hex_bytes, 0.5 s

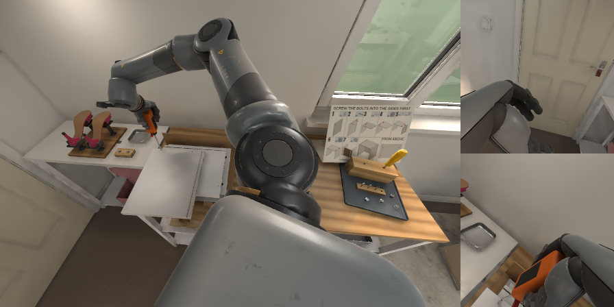R -359 452 570, -5 100 1, -2 -1 100, 36, tips 16 21 124, 26 72 125, 6 74 124, -14 66 121. L -498 348 -25, -26 71 66, 93 0 37, 49, tips 17 -14 124, 27 -80 125, 6 -80 125, -16 -81 121. Base. Head -64 49. Camera 1486, 0 76 65, 100 0 0

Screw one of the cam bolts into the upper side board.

7F5803852800800800C7680E7FF8018008008008008008008008008008008008008008008007D1800800800800800800800800800800800800800800800800800
